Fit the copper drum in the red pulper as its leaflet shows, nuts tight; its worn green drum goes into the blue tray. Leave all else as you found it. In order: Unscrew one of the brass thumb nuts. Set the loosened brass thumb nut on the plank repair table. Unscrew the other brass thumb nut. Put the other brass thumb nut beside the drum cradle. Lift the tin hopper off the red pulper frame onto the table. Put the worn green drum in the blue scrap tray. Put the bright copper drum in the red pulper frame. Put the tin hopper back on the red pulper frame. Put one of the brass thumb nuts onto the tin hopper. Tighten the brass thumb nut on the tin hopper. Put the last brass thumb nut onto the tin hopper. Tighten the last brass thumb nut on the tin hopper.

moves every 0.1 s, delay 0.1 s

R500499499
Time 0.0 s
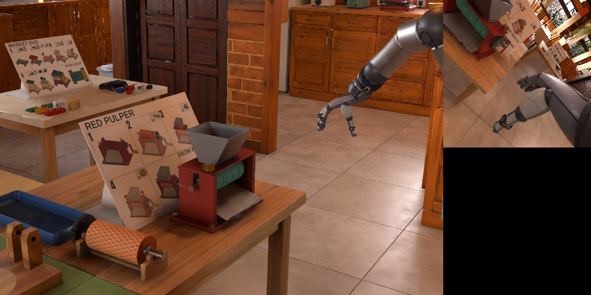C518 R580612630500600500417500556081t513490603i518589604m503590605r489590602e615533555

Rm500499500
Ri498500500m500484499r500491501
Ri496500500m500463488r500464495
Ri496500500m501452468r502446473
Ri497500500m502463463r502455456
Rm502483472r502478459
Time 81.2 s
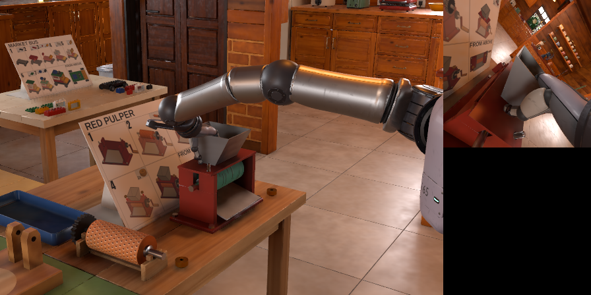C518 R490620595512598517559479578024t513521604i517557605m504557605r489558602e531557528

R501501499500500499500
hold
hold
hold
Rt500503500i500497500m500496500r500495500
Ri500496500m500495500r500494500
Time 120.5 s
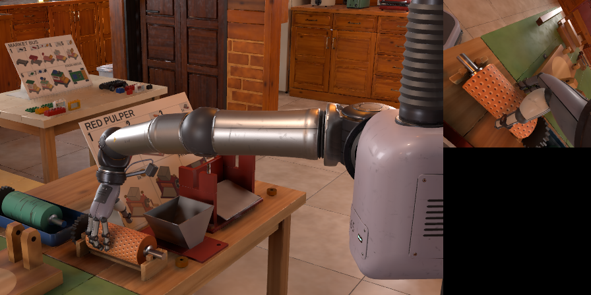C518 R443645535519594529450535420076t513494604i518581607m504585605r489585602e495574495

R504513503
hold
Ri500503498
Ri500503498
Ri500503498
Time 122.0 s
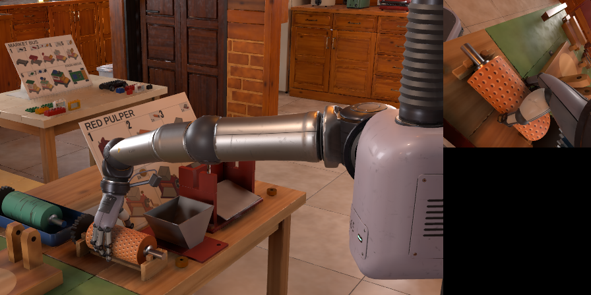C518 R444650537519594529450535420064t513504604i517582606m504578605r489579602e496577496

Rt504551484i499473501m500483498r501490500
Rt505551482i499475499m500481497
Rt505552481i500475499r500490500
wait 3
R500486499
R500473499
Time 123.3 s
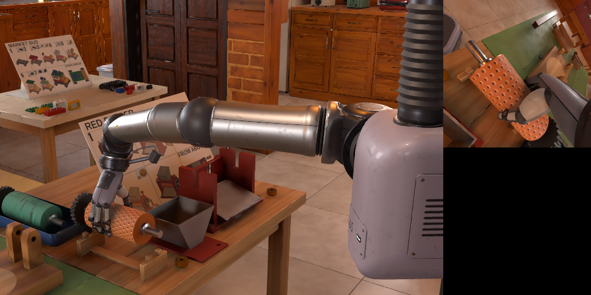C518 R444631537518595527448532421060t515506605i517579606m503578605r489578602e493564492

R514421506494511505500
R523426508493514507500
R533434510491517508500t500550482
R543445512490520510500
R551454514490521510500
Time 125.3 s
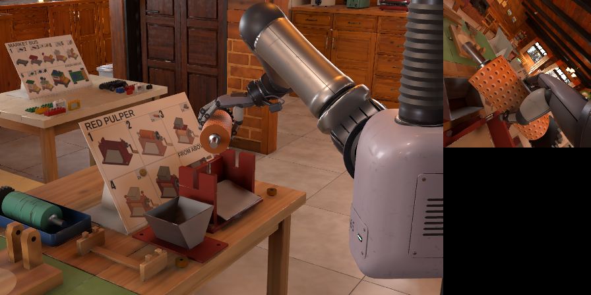C518 R498597580459591504409459511060t512505604i517578606m504577605r490578602e521530516

R500506552504522515500
R500511547505522515500
R501517542506522515500
R502525535506521514500i500478500r500490501
R503532527506520512500
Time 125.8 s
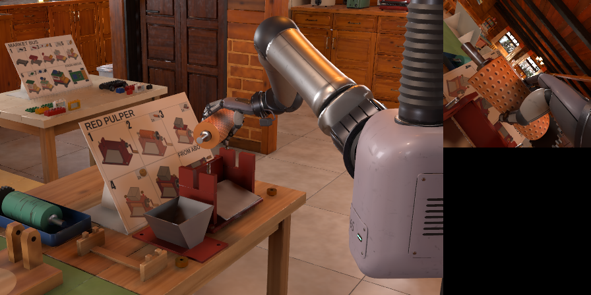C518 R498603600446581523426441533060t512505604i517577607m504577605r490578602e528537527

R504533517506517510500
R504529508505513508500
R503518502504508505500
Rt504552482r501491500
hold
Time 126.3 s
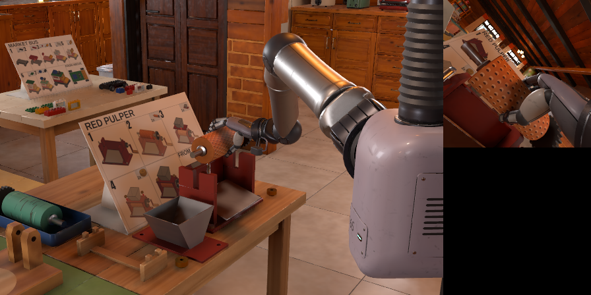C518 R499615606443574537439432541060t512504604i517577607m504577605r489578602e532545532

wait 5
R501494497
hold
R501494497
hold
hold
R502504496502502499500
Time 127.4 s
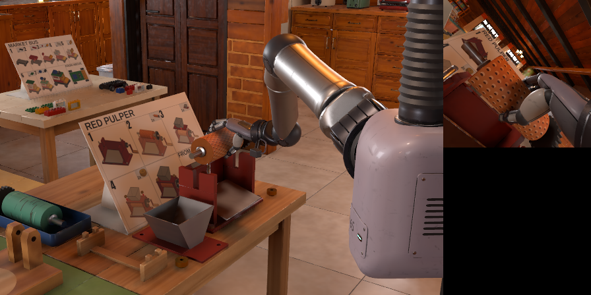C518 R498615606443573537439432541060t512504604i517577607m504577605r490578602e532544532

R502513495503503499500
R503522495
R502526496
R502527497501501500500
R502527498
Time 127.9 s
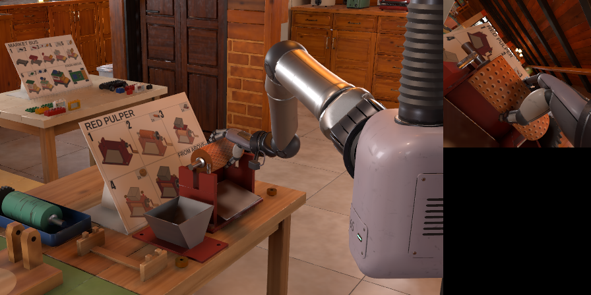C518 R499624605445573540440432541060t512504604i517577607m504577605r490578602e534550535

R502524498
R502520498
R502515497
R501510497
R501508497
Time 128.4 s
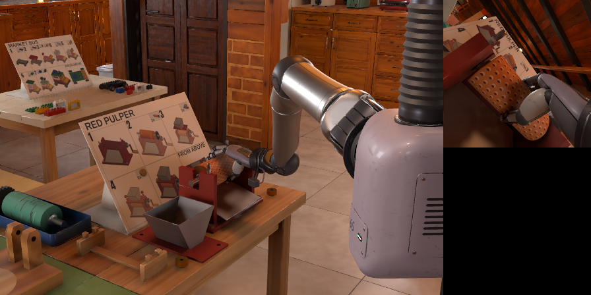C518 R499634605445573541440432541060t512504604i517577607m504577605r490578602e538557538

R501506498t504552482r500492500
hold
hold
hold
hold
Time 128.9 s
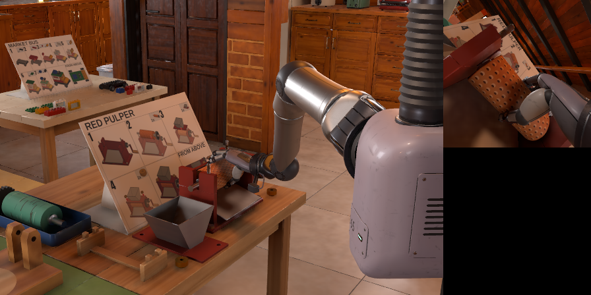C518 R499636605445573541440431541060t513505604i517577607m504577605r489578602e540559539

R501500498t502542490i500483501m500486499r500494500
Rt500515500i500494501m500495500r500498500
Rt500499500i500501500m500501500r500501500
Rt500498500i500501501m500502500r500502500
Rt500497499i500502500m500503500r500503500
Rt500497499i500502500m500504500r500504500
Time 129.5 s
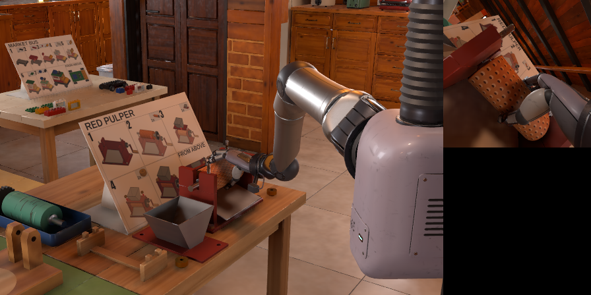C518 R499636605445573541440431541066t513502604i517581606m503579605r489580602e540559539

Rt500487499i500505499m500511500r500509500
Rt500490500i501506499m500509500r500507500
Rt500495500i501506498m500504500r500503500
Rt500502500m500497499r500498500
Rt500503501i500501500m500495500r501496500
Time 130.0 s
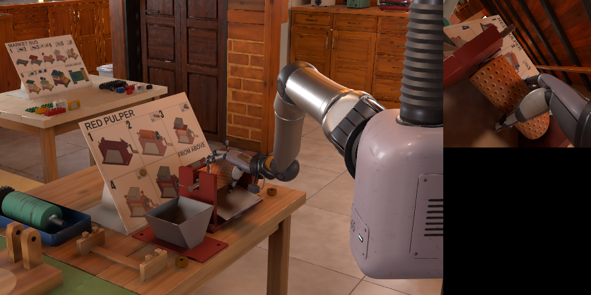C518 R499637605445573541440431541081t513493604i518590604m503588605r489587602e540559539

Rm500496500
Rt500501500
Ri500498501r500499500
Rt500501500i500497501
Ri500495501
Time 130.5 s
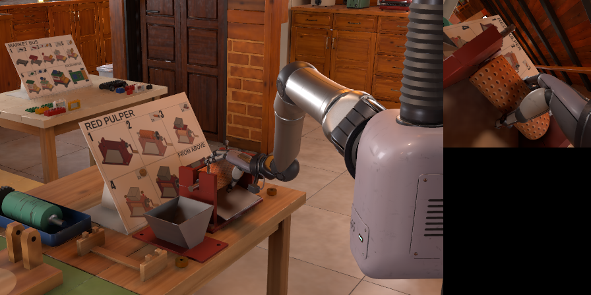C518 R499637605445573541440431541079t513495604i518587605m503584605r490584602e540559539

hold
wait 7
R501498498
R506491494
R513482489e492481494
R520472484
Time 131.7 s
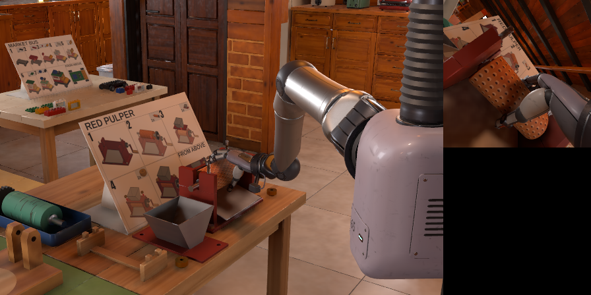C518 R500635604445573541440432541077t513495605i518584605m503584605r490584602e538557538

R522463482500500499500
R517453482499500498500
R508445482497501496500
R496443473494501493500
R486449461492501489500
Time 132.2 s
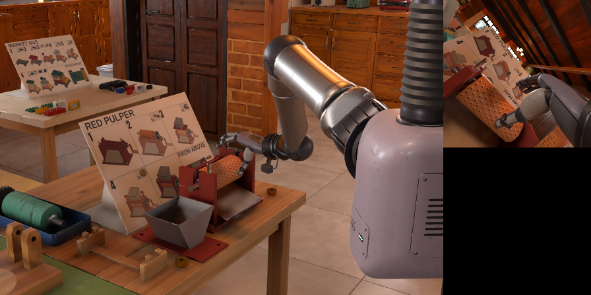C518 R506620597447575539438434542077t513495605i518584605m503584605r490584602e532545532

R478463447490501487500
R473479438490502486500
R471490433489502485500
R470497431489501485500
R470504432488501485500
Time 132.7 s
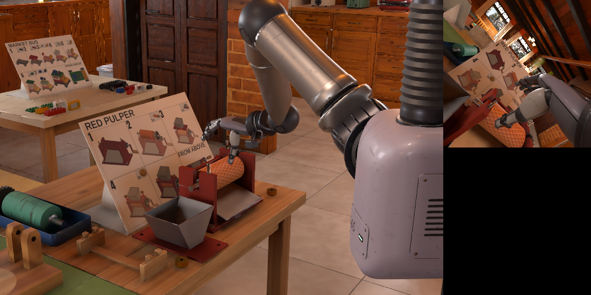C518 R496609574464589528428454552077t513495605i518584605m503584605r490584602e517524506

R471513435489501486500
R476529445490501487500
R481545456491501489500
R488554471493501492500
R493555483495501494500
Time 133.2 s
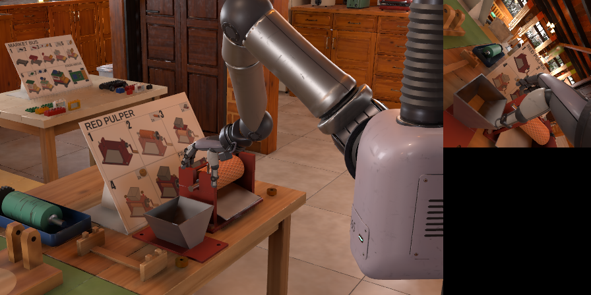C518 R487621553480597516423474558077t513495605i518584605m503584605r490584602e509524492

R497547491497500496500
R498537495498500498500
R500523497
hold
R501504499
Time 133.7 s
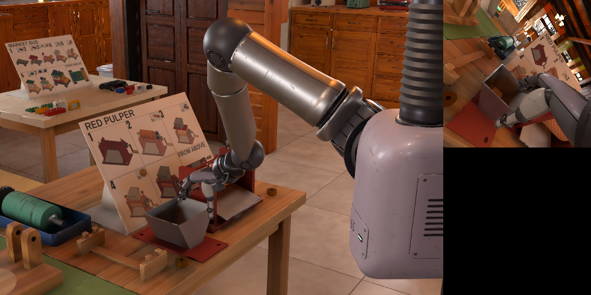C518 R486635551483598513423478560077t513495605i518584605m503584605r490584602e503534496

hold
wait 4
R500500500
hold
hold
R500500500
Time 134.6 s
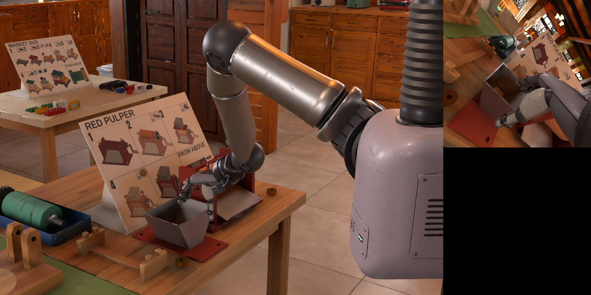C518 R486635551483598513423478560077t513495605i518584605m503584605r490584602e503535496

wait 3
R500512499500501499500t500508500i500492500m500492500r500492500
R500524499t500512500i500488500m500488500r500489500
R499535499t500511500i500489500m500488500r500489500
R499539499499501500500t500510500i500489500m500488500r500489500
R500536500t500511500i500488500m500488500r500488500
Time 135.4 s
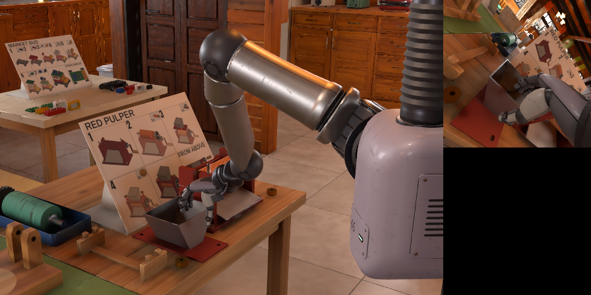C518 R486643551484598513423479560054t513506605i518572605m504572605r490573602e501543499

R500530500t500511500i500488500m500488500r500488500
R500523500t500510500i500495500m500494500r500495500
R500518499t500503500i500495500m500495500r500494500
R500514499t500504500
R500511499t500504499i500496499m500497499
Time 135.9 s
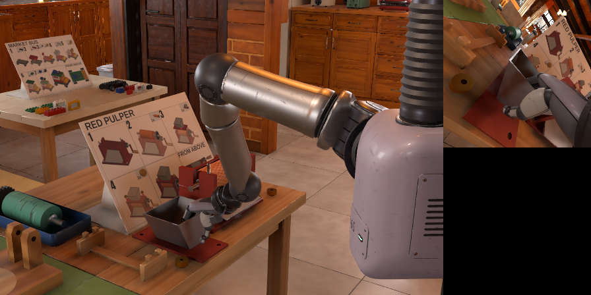C518 R485654551484598512423480561029t513518605i518560606m504560606r490560602e499551502

R500508499t501520495i499488497m500494498
R501504499t500502500i500499500m500499500
Ri500502501
hold
hold
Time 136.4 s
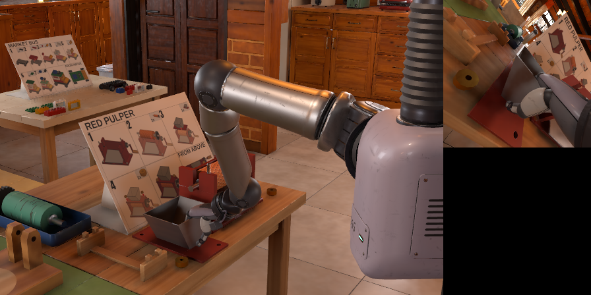C518 R485656551483598512423479561020t513524604i517556605m504557605r490558602e499553502

Rt500505500i500495500m500495500r500494500
hold
Ri500494500m500495500r500494500
Rt500505500i500494500m500495500r500494500
Rt500504500i500494500m500495500r500494500
